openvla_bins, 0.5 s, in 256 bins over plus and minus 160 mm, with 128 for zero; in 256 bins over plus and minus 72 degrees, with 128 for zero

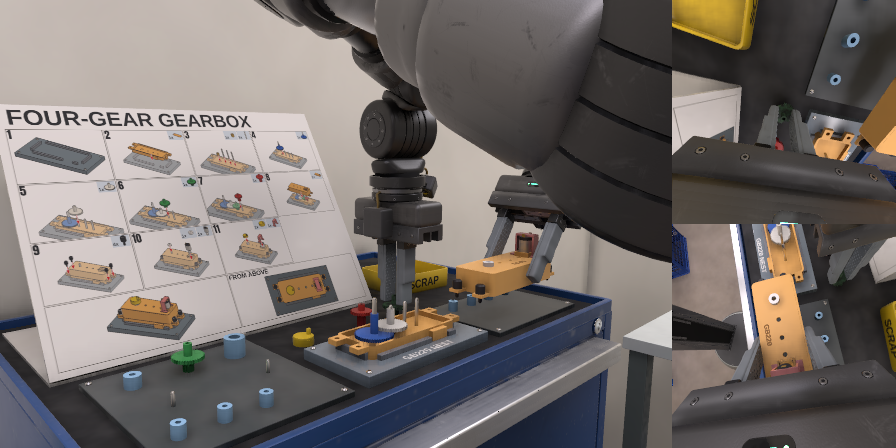R 220 54 722, -43 87 -25, -66 -11 74, 53. L 77 89 745, 0 99 15, 66 11 -74, 17. Camera 229, 0 -99 -15

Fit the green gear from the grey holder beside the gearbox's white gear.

128 128 128 128 128 128 103 127 111 124 128 128 128 42
